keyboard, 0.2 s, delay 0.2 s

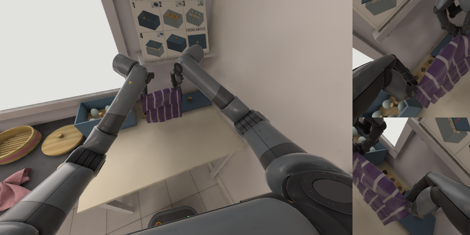R 3 387 594, 1 100 -1, -54 1 84, 1, tips 17 34 124, 24 51 124, 6 52 124, -14 43 56. L -174 387 531, 1 100 -1, 7 -1 -100, 0, tips 17 -33 123, 24 -48 124, 6 -48 123, -14 -43 56. Base. Camera 1456, 0 74 67, 100 0 0

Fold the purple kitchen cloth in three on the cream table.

R> x1
